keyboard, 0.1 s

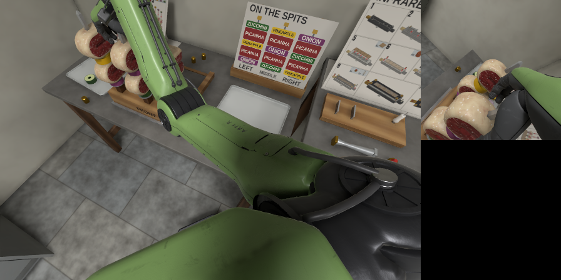R -254 324 513, 9 97 24, -91 -1 41, 71, tips 15 4 125, 21 89 125, 4 89 126, -12 90 121. Base. Camera 655, 0 87 50, 100 0 0

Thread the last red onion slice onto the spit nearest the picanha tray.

> d9 r12 w4 i1 e2 x1
